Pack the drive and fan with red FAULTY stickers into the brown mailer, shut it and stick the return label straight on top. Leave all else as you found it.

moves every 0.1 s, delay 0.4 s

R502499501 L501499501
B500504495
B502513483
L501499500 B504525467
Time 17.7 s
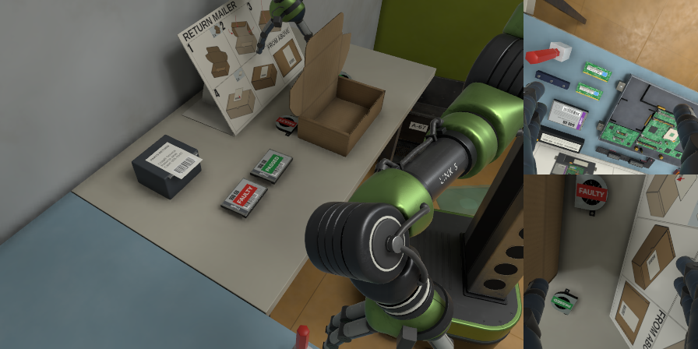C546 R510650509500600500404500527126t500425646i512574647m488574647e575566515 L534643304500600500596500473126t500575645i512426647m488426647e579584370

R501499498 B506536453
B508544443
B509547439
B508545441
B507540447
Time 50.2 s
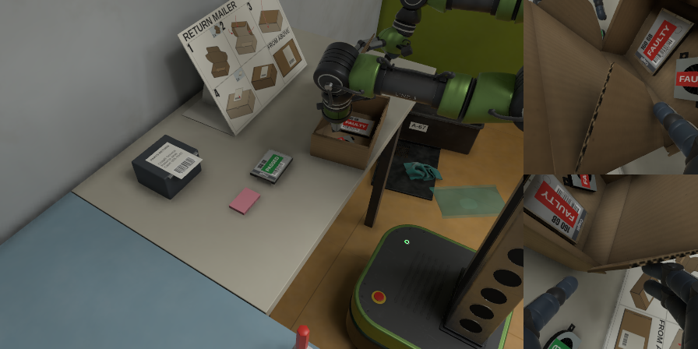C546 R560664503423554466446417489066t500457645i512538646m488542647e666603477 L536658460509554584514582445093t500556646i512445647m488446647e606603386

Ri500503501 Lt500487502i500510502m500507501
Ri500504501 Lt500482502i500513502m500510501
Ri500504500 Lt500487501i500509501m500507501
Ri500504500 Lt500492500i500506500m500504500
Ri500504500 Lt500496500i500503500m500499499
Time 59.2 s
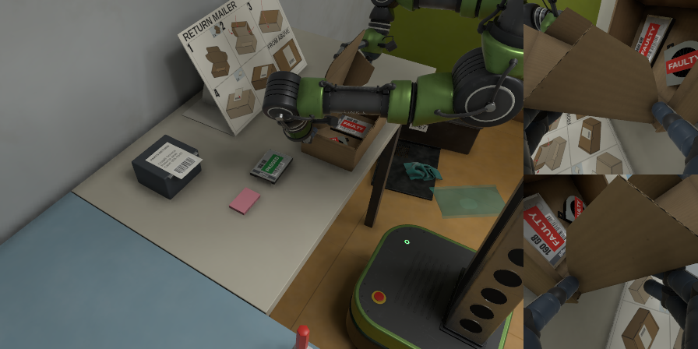C546 R550663497436544437450414491067t500458645i512542647m488542647e648604487 L524660455538540583497590457093t500552646i512442646m488443647e585604395

R502509497501499504500 L503504501504502503500t500517497
R504509496503496509500 L505504499506504507500t500518497
R507509495506494514500 L508504497509506511500t500519496
R508508494508491517500 L510504495511509514500t500519496i500499501
R509508494509490519500 L511504494512510516500t500520496
R509508494510489518500 L512505494512511517500t500521495i500499500
R509508495511489518500 L512505494511511517500t500521495
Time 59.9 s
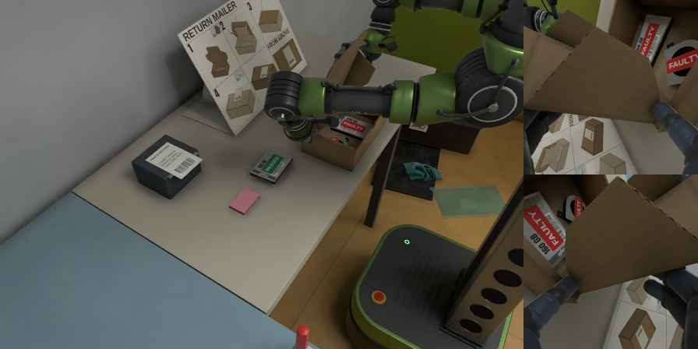C546 R550663497435543437453412488067t500457645i512542647m488542647e649604487 L525660455538540583493591460094t500554646i512442646m488443647e586604395

R507508500509491514500 L509505499509509514500t500521494
R505508506507494510500 L506505506506507510500t500522494i500498499
R502508514504497506500 L502505514
R499507521 L498506521502503502500t500521494
R498508525501500501500 L496506525
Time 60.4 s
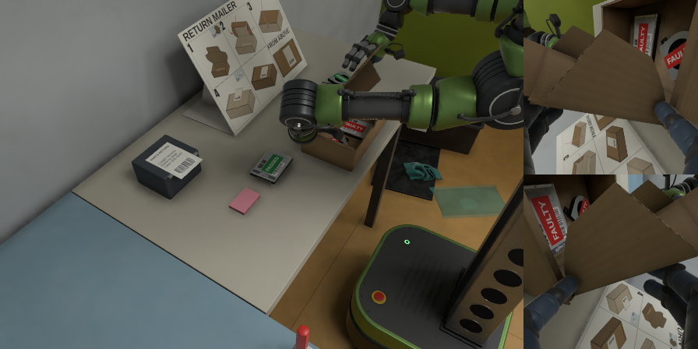C546 R554662495435535433479407471068t500457645i512542647m488542647e656604483 L529660452541537584468591476096t500556646i512443647m488443647e594604393

R497508527 L496506527501502500500t500521494i500498500
R497508527 L496506527501502500500
R497508526501501499500t500470496 L496506525
R497508522 L497506521i500498500
R498508517 L498506516
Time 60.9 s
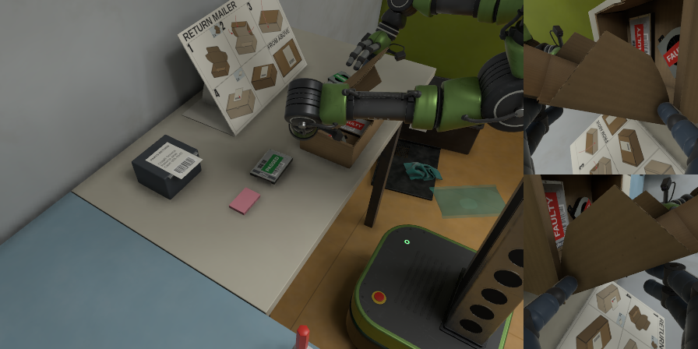C546 R554662498435533431490407465068t500456645i512542647m488542647e655604483 L530659456542537583458589482098t500558646i512443647m488443647e594604393

Rt500470495 L499506512
Lt500521493i500498499
hold
hold
Lt500520494i500499500
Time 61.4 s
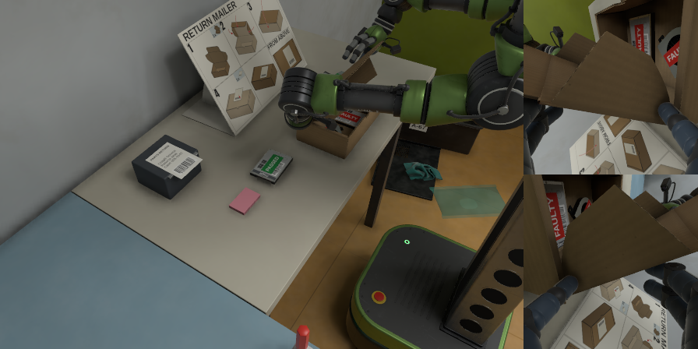C546 R553662506435533432489407465068t500457646i512542647m488542647e651604486 L528659465543537582458589483099t500559646i512442647m488443647e590604394

R500508504t500472495
R501507503
R502504502500501499500 Li500501500
R503500500500503497500t500473495
R505498497499506494500
R507498494499510491500t500477496 L500507503
R508500493499514489500t500481497 Lt500520495
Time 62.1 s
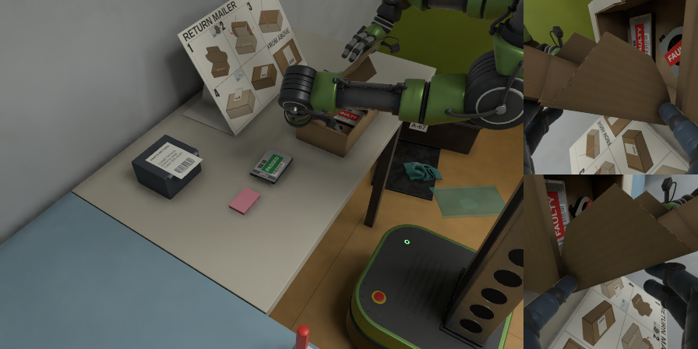C546 R553662507435533432490407465069t500456646i512542647m488542647e650604486 L528659466543537582457589483101t500560645i512441646m488443647e590604394

R509503491498518487500t500485498 Li500501501
R508504491498520486500t500488498 Lt500520495i500502501
R507504491498520486500t500495499
R507504491498520486500t500498500
R507504492497520486500t500500501 Li500503501
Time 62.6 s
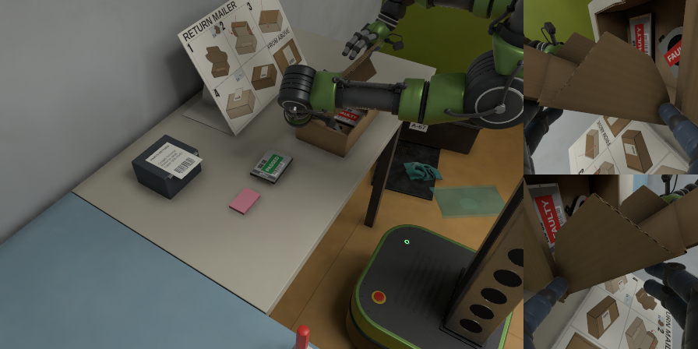C546 R554660506431538439480408466079t500446645i512542647m488542647e655604483 L528659466543537582458589482100t500559645i512441646m488443647e590604394

R506505493497519488500t500502501
R505508494496516490500t500504501
R504512496495510494500t500505500 L500505501
R502514498494505498500t500506500 L501503499501501498500
R501512498t500505500 L501499494500500497500i500502500
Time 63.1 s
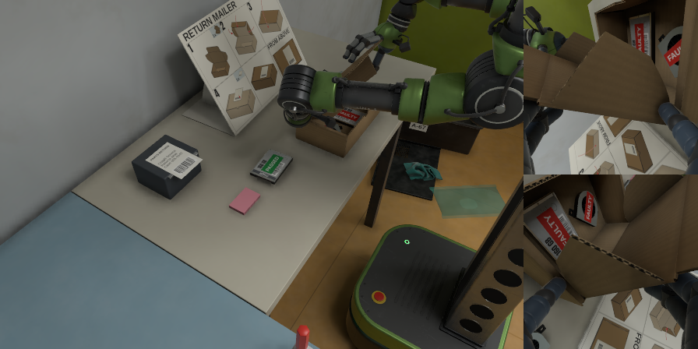C546 R557661503424551459455414477080t500445645i512542647m488542647e663603478 L528659466543537582458589482100t500559646i512441647m488443647e590604394

R499509497t500502501 L501496489498497494500
Rt500500501 L504496485496493488500t500515495i500500499
Rt500497501i500495500 L507498483493489482500t500512496i500498500
Ri500494500 L510499482491486477500t500509497
Rt500494500i500493499 L513501483490485475500t500506498i500498500
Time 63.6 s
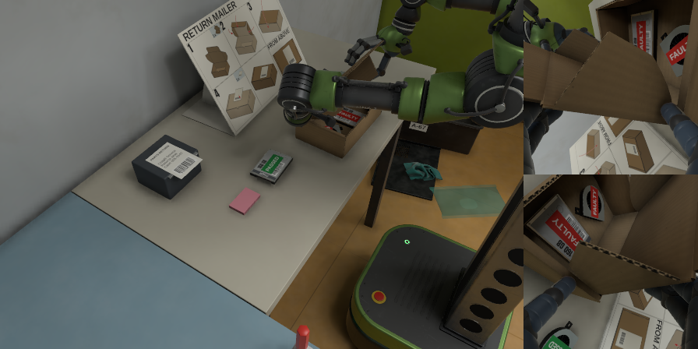C546 R559664503424555466445417487070t500456645i512545647m488542647e666603478 L528658466543537582458589482103t500563645i512443647m488443647e590604394

Rt500493500i500492499 L514502483489484473500t500504498
Rt500492500 L514502484489484473500t500502499
Rt500491500i500492499 L513501484489484474500t500501499
Ri500492500 L512501486490486476500t500500499
Rt500491500i500492500 L510501489493489482500t500498500
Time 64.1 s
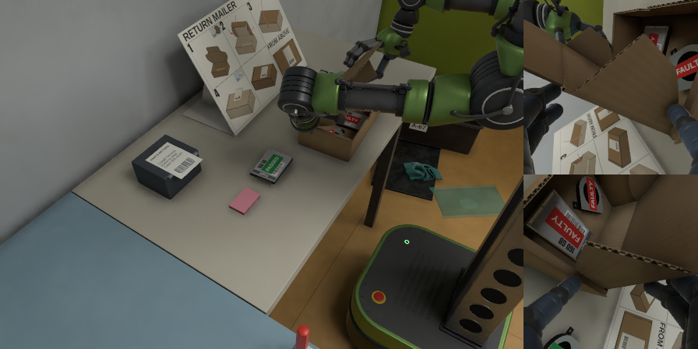C546 R559665502424555466445417489066t500461646i512546647m488542647e665603478 L530657460539534585482594470109t500568644i512442647m488443647e593604393

Rt500490500i500492500 L506500493495493488500t500494502
L504500496497496493500t500493502
Rt500490500i500492500 Lt500494502
Rt500489501 Lt500496501
hold
